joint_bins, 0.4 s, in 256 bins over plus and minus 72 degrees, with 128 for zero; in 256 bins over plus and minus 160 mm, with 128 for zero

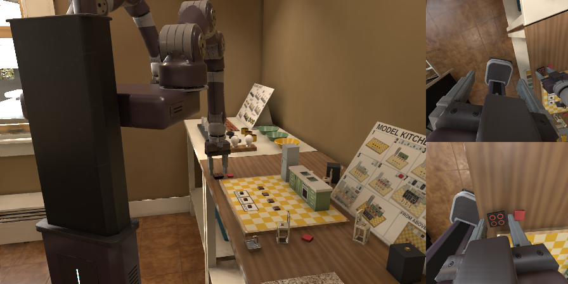R joints -5 60 44 69 -3 7 -28, 410 -160 32, 0 -1 -100, 58 -81 0, 49. L joints -13 36 19 97 0 28 13, 452 99 256, 0 0 -100, 0 -100 0, 94. Torso joints 910. Base. Camera -684 -540 493, 90 33 -28, 34 -94 -2

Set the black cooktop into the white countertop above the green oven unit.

128 132 127 125 128 128 128 132 128 128 128 128 128 128 128 255 128 128 128 128
